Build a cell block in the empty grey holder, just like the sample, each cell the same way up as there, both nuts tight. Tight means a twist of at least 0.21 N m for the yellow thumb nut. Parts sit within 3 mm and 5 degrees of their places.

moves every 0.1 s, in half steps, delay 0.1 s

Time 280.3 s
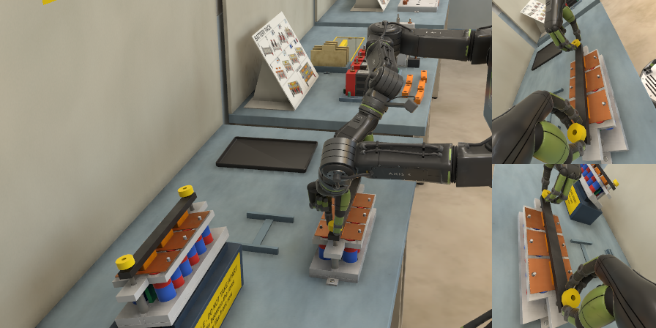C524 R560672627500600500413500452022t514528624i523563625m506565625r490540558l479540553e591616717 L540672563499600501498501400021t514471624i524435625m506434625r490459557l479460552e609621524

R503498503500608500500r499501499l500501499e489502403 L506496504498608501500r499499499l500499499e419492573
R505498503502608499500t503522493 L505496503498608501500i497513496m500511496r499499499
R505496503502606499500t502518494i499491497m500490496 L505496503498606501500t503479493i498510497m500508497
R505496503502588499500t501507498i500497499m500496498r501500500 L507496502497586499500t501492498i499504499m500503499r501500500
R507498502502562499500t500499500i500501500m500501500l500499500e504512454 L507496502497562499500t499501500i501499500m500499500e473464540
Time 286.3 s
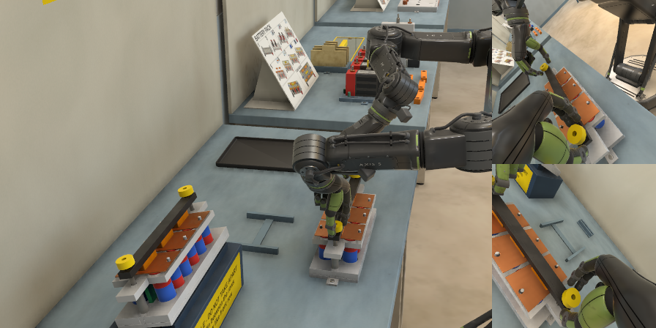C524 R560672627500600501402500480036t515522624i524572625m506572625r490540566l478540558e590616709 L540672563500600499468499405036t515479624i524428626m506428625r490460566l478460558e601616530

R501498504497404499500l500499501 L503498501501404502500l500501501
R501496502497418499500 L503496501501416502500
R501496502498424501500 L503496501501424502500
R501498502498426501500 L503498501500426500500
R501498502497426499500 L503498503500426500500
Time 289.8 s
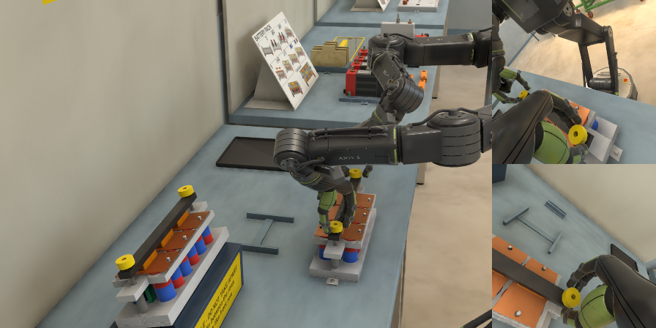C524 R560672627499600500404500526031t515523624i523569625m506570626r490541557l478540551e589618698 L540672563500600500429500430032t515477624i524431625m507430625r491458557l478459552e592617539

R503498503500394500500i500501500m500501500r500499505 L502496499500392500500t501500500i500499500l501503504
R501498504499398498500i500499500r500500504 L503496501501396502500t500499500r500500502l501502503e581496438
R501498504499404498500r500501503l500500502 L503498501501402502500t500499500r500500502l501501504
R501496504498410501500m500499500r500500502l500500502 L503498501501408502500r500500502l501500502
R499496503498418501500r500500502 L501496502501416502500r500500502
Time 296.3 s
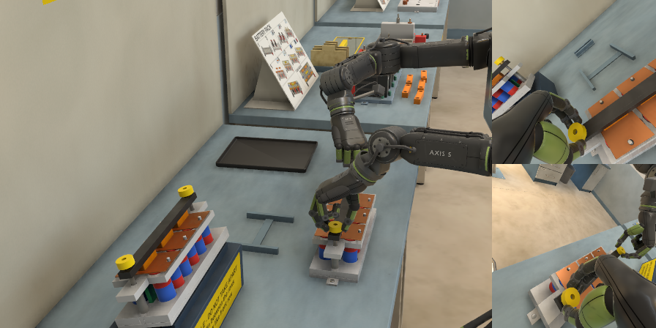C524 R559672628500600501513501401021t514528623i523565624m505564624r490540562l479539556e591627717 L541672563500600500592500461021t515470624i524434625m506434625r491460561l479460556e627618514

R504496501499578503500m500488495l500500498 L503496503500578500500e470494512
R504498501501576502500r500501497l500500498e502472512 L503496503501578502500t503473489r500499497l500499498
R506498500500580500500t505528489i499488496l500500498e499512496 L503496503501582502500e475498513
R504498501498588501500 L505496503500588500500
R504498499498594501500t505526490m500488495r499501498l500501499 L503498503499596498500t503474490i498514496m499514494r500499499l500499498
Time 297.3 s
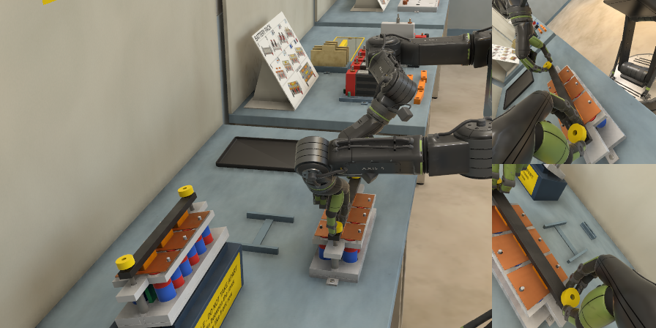C524 R560672628500600500401500486021t514528624i524564625m506564624r490542556l478541551e589623707 L540673563499600501462501407021t514471624i524435625m506435625r490458557l478458551e598618532

R504496499500546500500t500498500i500502500m500502500l500499501 L505496503497544499500t500501500i500498500m500498500r500501501
R504498501500498500500t501497500i500504500m500503500r500499500 L507496502498498501500t500502500i500496500m500496500
R504498501502454499500t501494500i500507500m500506500r500500501l500499501e499490534 L504498501498454501500t500505499i500493500m500493500r500500502l500501501e522500472
R503498501502420499500t501494500i500507500m500506500r500498503l500500502 L504498501498420501500t500505499r500500504l500501503
R503498501500400500500t501496500i500503500m501506500r500499506l501499505e509492585 L504498501498400501500t500505500r500501503l501502506e567498436
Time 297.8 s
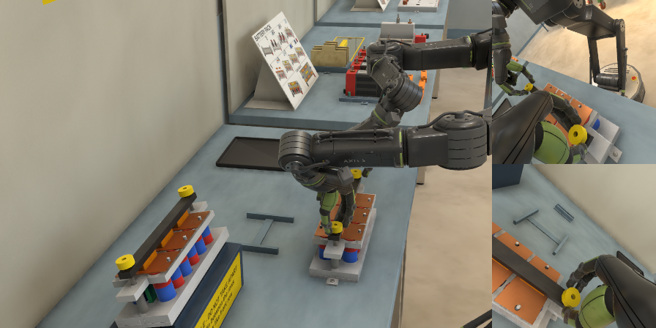C524 R560672627500600500402500517029t514525624i524569625m506568625r490541557l478541552e589624701 L540672563499600501436500423030t514476624i524431625m506431625r490459557l478459551e594617536

R501498504498394501500m501502500r500499504 L502498499500392500500t500502500i500499500r500501506
R501496504498396501500r500500503 L502496499500394500500t500500501m501500500l500501502
R501498504498404501500t500500501m500499501r500500502l500500502e513494553 L503496501500404500500r500500504l500500502
R501498504498412501500r500500502 L503498501501410502500
R499496503498416501500r500500502l500500502 L500498500501414502500r500500502
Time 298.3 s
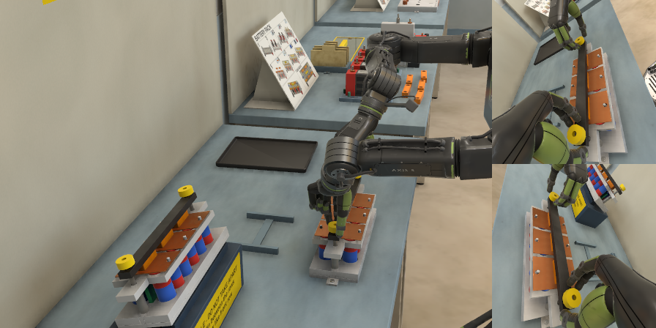C524 R560672627500600501427500432037t515521624i524572625m507573625r490540562l478540557e592622720 L541672563501600500522500403037t514480624i524428625m506428625r490460564l478461556e614617520

R501498502497420499500r500500502 L503498501501418502500l500500502
R501498502497422499500r500500502 L503496501501422502500
R501498502500422500500l501500501 L503496503501422502500
R501498502500422500500 L503498503500424500500l501500501
R503498501500420500500 L501496504500422500500
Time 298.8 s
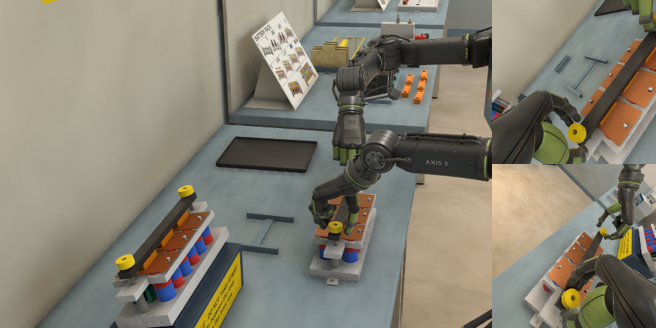C524 R560672628500600500493500400036t515521625i524572625m506573626r490540565l478540559e592627720 L541673563500600500583500445036t515479624i524428625m507428625r490460566l478461559e627618515

R503498501498420501500 L501496502500420500500
R503498501498418501500t500504500i499499501m500497500 L501496502500418500500t500497500i500502500m500501500e476490510
R503498501500426500500t500509500i500492501m500491500 L501496502501426502500t500491500i500509501m500508501
R503496501501438502500t501511498i499496500m500495499r500500499l500500499e493480427 L501496502499438503500t501490498i500504499m500504499r500500499l500500499
R503496501501476502500t500501500i500494500m500494500r500500501l500499500 L503498501500476500500t500495500i500505500m500505500r499500500l500501500e482492510
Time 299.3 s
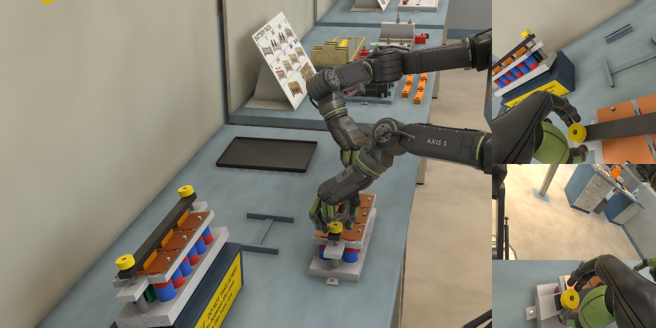C524 R560672628500600499561499421031t515524625i524570626m506570626r490540566l479540559e589630702 L541672563499600501599501513031t515476625i524430626m507430625r490460566l479461560e623617516

R504498501501522502500t500506498i499496499m500497499 L503496501499520498500i500503499
R504498501501556502500t501518495i499490498m500492497r500501498l500500499 L503496501500554500500t502487497i499510498m499508498r500500499l500500499
R503498503500574500500t503531489i498486495m499488494r500500497l501500497 L505498503500574500500t502474491i498515496m499513495r500500497l501500497
R503498503500580500500t504534487i498485495m499486494 L505498503500580500500t503468487i497517495m499515494
R503496501500580500500t505533487i498485494r500500497l501500497e509480560 L503498501500580500500t503470488m500515494r500500497l501499497
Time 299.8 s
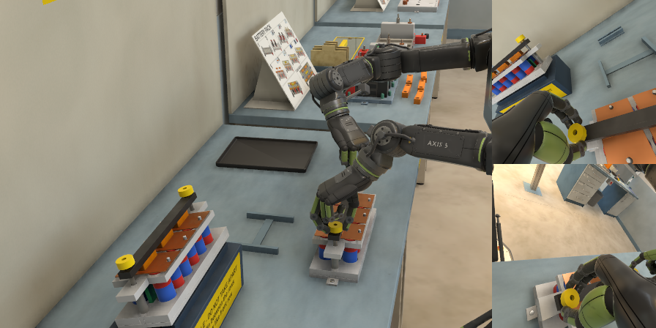C524 R560672628499600500549500413023t514526624i524564625m507564625r490540565l479539559e590629709 L540673563500600501600500499023t515472624i524434625m506434625r490460565l479461559e626617515

R504496501498578501500t505532488i498485495r500500497 L503496501501578502500i497518494m500516494r500500497
R504496501498576501500t505530489i498486495m500487495l500500498 L503496501501576502500t503472489i498517494m500515494l500500498
R504496501498576501500t505528490i498487496m500488495r500500497l500500498 L503496501501576502500t503474490i498516495m500514495r500500497l500500498
R504498501500576500500t505527491i498488496m500489495l500500498e501474510 L503496503500578500500t503475491i498515496m500513495l500500498e480498509
R504498501500578500500t505525491i498489496r500501497l500501498e499494496 L503496503500578500500t502476491i498514496m500512495r500499497l500499498e477500512
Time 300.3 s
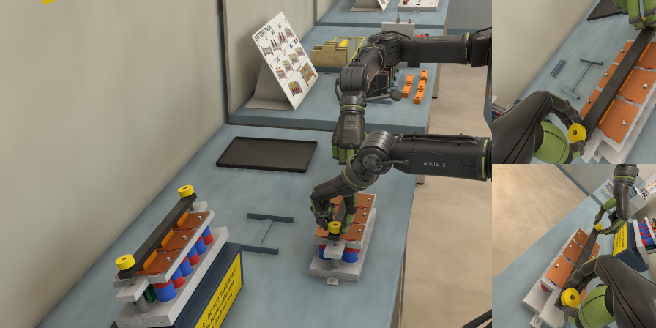C524 R560672628499600500471500404021t514528624i524564625m506564625r490540560l479539554e592622722 L540673563500600500569500428021t515471624i524435625m506434625r490460561l479461555e624617515

R504498501500580500500t505524492m499490496l500501498 L503498503500582500500t502477492i498513496l500499498
R504498501500584500500t505523493i498489497 L503498503500584500500t502480493i498512496m499511496r500499498
R504498501502592499500r499501499l500501499 L503496503500592500500i497511496m499510496r500499498l500499498
R504498499503602501500l500501499 L505496503498602501500t503480494i497510497
R504498499503606501500i497488496r500501499e484498408 L503498503498606501500r500499499l500499499e411498574
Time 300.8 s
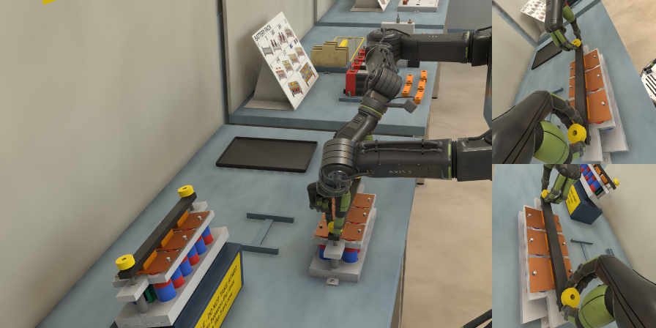C524 R560672628500600499418500443022t515528624i524564625m506564625r490541558l479540552e591621717 L540673563499600501508501400021t514471624i525436626m506434625r490459558l478459552e609618524

R504498501501606502500t504518495i498491497m500492497r500501499 L503496503500604500500t503483495i499508498m500507497e418488578
R504498501501588502500t502507498i499497499m500497499 L503496503500588500500t501493498i500503499m500502499
R504498501502566499500t500499500i501501500m500501500r500499501 L505496503498566501500t499500500i500499500m500498500l500501500
R504498501502538499500t500497500i501503500m500503500r500499501l500500501 L505496503498536501500t499502500i500497500m500496500r500501500
Rt501495500i501505500m500505500 Lt499504500i500495500m500494500
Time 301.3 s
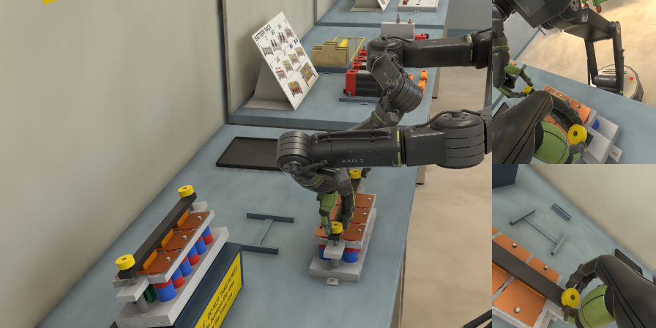C524 R560673628499600499405500532024t514527624i524565625m505565625r490542557l478541551e589622697 L540673563499600502425501434024t515474624i524436625m506435625r490458556l478458551e592617539

Rt501493500i500507500m500507500r500500502l501498502 Lt499505500i500492500m500494501r500500503l500500503
Rt501496500i499506500m501507500r500501504l501498503 Li500494500r500501504l501501503
Rt500498500i499503500m501503500r500499506l501498503 L503498501498500501500t500502500i500497500m501498500r500501507l501501506
Ri499500500m501500500r500499503l500500505 Lt501500500l500500504
Rr500500502l500500504 Lr500500504l500500503
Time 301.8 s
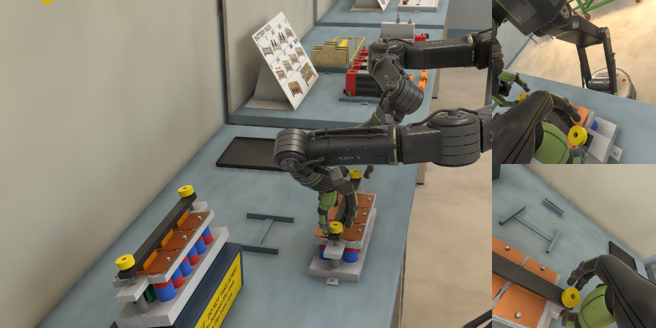C524 R560673627499600500407500537038t515521624i524573625m506574625r490541561l479539554e589622695 L541672563500600501421500438037t514480625i524428626m506428626r491460560l478460554e591617541

R501498502t500501500m500499500r500500502 Lr500499503l500500502
Rl500500502 Ll501501503
Rr500500502
Rr500500502
hold
R503496503500490500500 L503498501500490500500
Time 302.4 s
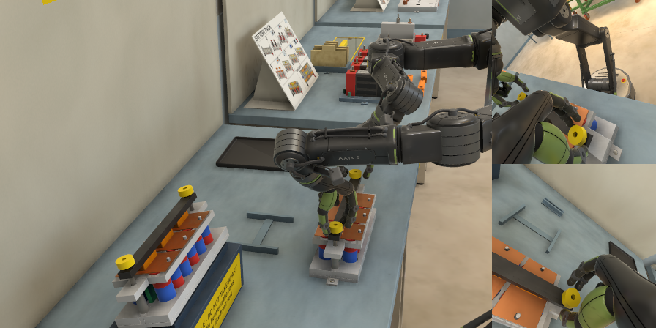C524 R560673628499600500407500537036t515521624i524572625m506573625r490540565l478539559e589622695 L541673563499600501421500438037t515479625i524428626m507428625r491459566l479461560e591617540

R501496504500468500500 L503498501498468501500
R501496502500440500500e499486553 L503496501498440501500
R501498504500412500500 L503496501500412500500e555496444
R503498503500394500500 L504496501500394500500
R503496503498390501500 L504496501500390500500
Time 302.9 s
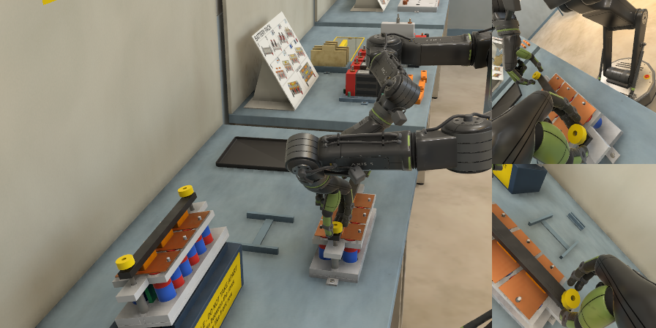C524 R559673628500600500400500496036t515521624i524572625m506573625r490540566l478539559e589620706 L540673563499600500453499412037t515479625i524428626m507428625r491459566l479461560e598617533

R503496501497396499500 L503496501503396501500
R501496502497408499500 L501496502503408501500
R501498502498418501500e506488525 L503496501501416502500
R501498502498422501500 L503498501501420502500
R501496502498424501500 L503496503501424502500
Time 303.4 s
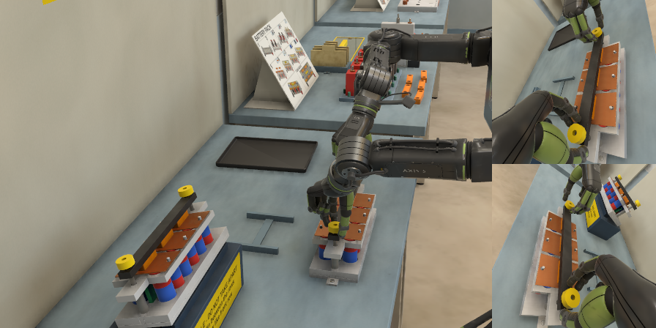C524 R560672628500600501436500423036t515521624i524572625m506573625r490540566l478539559e592620722 L540673563500600500535500406037t515479625i524428626m507428625r491459566l479461560e618618518

R503498501497424499500 L503498503500424500500
R501498502500424500500e493526471 L501496504500424500500
R501498502500424500500 L503498501500424500500
R503498501500422500500 L503496501500424500500
R503498501498420501500 L503496501500422500500e489492506
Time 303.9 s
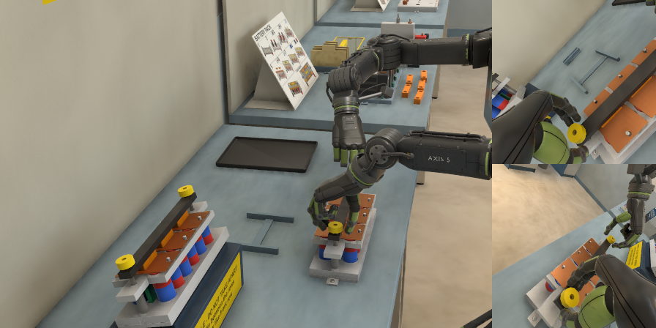C524 R559672628500600500508500400036t515521624i524572625m506573625r490540566l478539559e591626717 L541673563500600500591500458037t515479625i524428626m507428625r491459566l479461560e627618514

R503498501500418500500 L501498502500418500500
R503498501500416500500t500503500i500496500m500497500e490482406 L501496502501414502500t500495500i500504500m500503500
R503498501500422500500t500506500i500494500m500494500 L501498502500422500500t500493500i500506500m500506500
R501496502501438502500t501511498i500495499m500495499r500500499l501500499e500476418 L503498501498438501500t501488498i499506499m500505499r499500499l500500499
R503498503501478502500t500504500i500494500m500495500r499500500l501500500 L503498503498478501500t500495500i500506500m500505500r499500500l500501500
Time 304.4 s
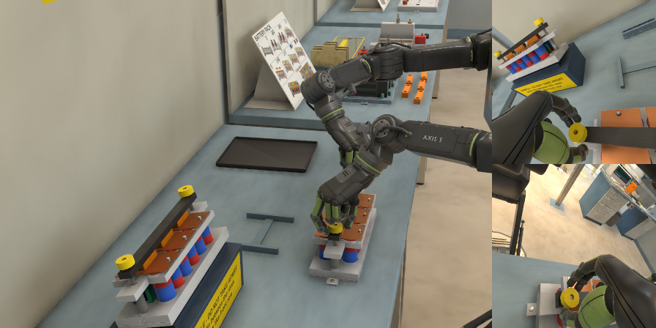C524 R559672628500600499574499432031t515524624i524569626m506570625r490540566l478539559e589626697 L541673563499600501595500530030t515476625i524431626m507430625r491459566l479461560e620616517

R503496503501524502500t499498500i500495500m500496500 L503496503500522500500t500501500i500501500m500504500l500501500
R505498503501560502500i500501500r500500501l500500501 L503496503499558498500t501494499i500503500m500502500l501500500
R503498503501580502500m500495500 L503498503499580498500t502481494i499509497m499507497r500500498l500499498
R501498504498586501500t501514497i499493498m500495498r500500499l500500499e507496586 L503498503500586500500t503470489i498515495m499512494r500500497l501500497
R501498504498582501500t503526492i498486496m499490495r500500497l500500497 L503498503501582502500t503471488i498516494m499514493l501500497
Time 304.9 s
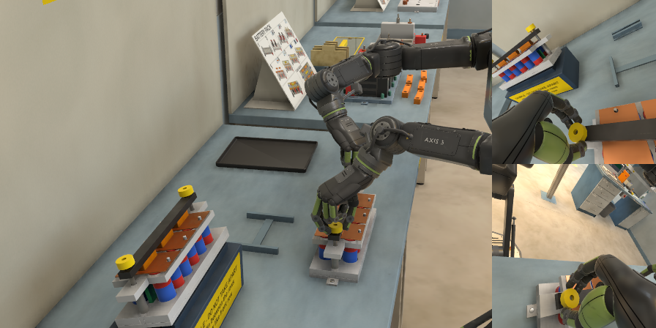C524 R560672628499600501555501416027t515524624i524567625m506565625r490540566l479539560e589625705 L541673563500600500600500506023t515471624i524433626m506434625r490459565l479461559e624618516

R501498504498578501500t504534488i498482495m499486493l501500497e509466558 L503496501501578502500t503471488i497517494m500515494r500500497l501499497
R503498501498576501500t505531488r500500497 L503496503501576502500t503471488r500500497l501499497
R503498501498572501500t504523493i498488497m500490496r500500497l501501497e509442527 L503496503501572502500
R503498501498570501500 L503496503500570500500r500499497l500500498
R503498501500568500500t504519494i498490497m500492497r500500497 L503496503500570500500t504472489i498516495l500500498
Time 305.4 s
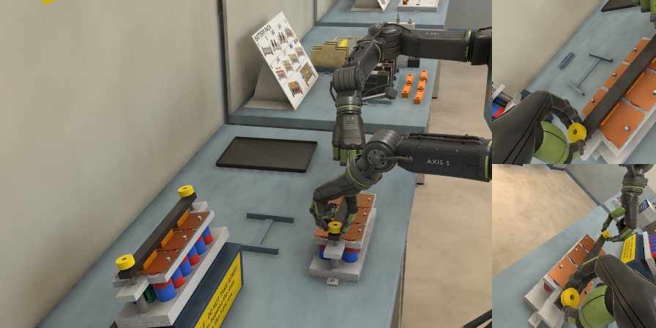C524 R559672628499600500492500400021t514528624i524563625m506564625r490540563l479539557e592615721 L541673563499600500583501444021t515470624i524434625m506434625r490460561l479460555e626618515

R503498501500568500500t504518495r500500497l500500498e503468495 L503496503502568499500
R503498501500568500500t503517495i498491497m500493497l500500498e496510493 L504496505502568499500t503474490i498515496m500513495r500499498l500499498
R503500501500574500500t503518495m500492497r500501497l500500498e491540486 L504496505500574500500t503475491i498514496r500499498
R503500501500590500500t504520494i498490497l500501498e486542465 L506496504498588501500t503475491m500512495r500499498
R503498501500602500500t504523492i498488496m499490496 L506496504500602500500t503476491i498513496m500511496l500499499
